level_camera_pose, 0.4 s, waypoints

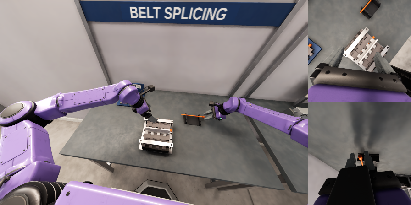R 374 604 424, -34 90 27, -13 23 -96, 28. L -17 450 341, 45 88 18, 37 0 -93, 92. Base. Camera 1495, 0 73 68, 100 0 0
R593651356466590527487523404028 L496612335545588518537500407092 B500500500

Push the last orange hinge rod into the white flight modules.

R592654357466590527487524404028 B500500501
